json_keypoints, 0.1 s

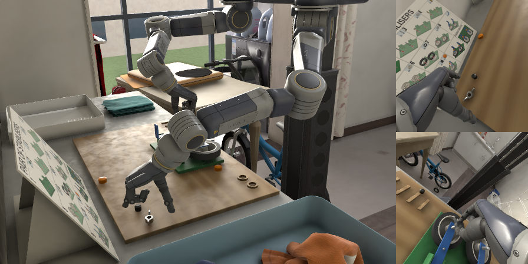R 383 -64 114, 0 0 -100, -100 -6 0, 5, tips 16 33 125, 16 61 126, 6 45 63, -10 43 56, -22 42 51. L 654 314 56, 0 0 -100, -77 64 0, 71, tips 15 12 123, 15 -105 124, 6 -44 74, -10 -40 66, -21 -39 60. Base. Camera 876 1076 555, -40 -84 -37, -90 44 -3
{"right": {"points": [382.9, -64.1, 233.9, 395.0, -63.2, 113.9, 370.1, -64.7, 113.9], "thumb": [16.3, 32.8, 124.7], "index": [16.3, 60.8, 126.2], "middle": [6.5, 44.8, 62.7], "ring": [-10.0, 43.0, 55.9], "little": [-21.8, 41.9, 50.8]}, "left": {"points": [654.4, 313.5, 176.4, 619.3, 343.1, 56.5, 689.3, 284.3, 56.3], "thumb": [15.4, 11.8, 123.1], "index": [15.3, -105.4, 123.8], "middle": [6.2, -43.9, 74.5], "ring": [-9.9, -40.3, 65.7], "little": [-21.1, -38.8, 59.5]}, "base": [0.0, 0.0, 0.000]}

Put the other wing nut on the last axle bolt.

{"right": {"points": [383.2, -64.9, 233.4, 392.2, -62.8, 113.4, 372.2, -63.9, 113.5], "thumb": [17.5, 48.7, 119.8], "index": [18.4, 44.9, 120.8], "middle": [6.4, 45.0, 63.2], "ring": [-10.1, 43.2, 55.8], "little": [-21.4, 41.9, 50.7]}, "left": {"points": [653.9, 313.0, 175.3, 625.3, 337.2, 55.3, 682.2, 289.4, 55.2], "thumb": [15.4, -4.2, 124.1], "index": [15.3, -94.4, 124.8], "middle": [6.2, -44.0, 74.6], "ring": [-10.0, -40.4, 65.6], "little": [-20.7, -38.8, 59.4]}}
